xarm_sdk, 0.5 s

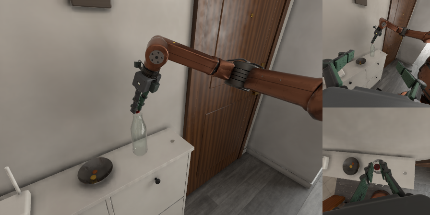R 625 -518 255, 39 -18 -90, -42 -91 0, 22. L 590 71 438, -2 -96 -26, -98 7 -17, 138. Camera 413 70 574, 15 -88 -46, -98 -17 0
right.set_servo_cartesian([624.9, -518.2, 255.4, -179.8, -25.2, -25.0])
right.set_gripper_position(137)
left.set_servo_cartesian([589.5, 70.6, 437.8, -146.7, -71.7, -125.8])
left.set_gripper_position(850)

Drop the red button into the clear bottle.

right.set_servo_cartesian([624.5, -518.9, 252.8, -179.9, -25.1, -25.0])
right.set_gripper_position(305)
left.set_servo_cartesian([589.7, 70.7, 437.8, -146.7, -71.7, -125.8])
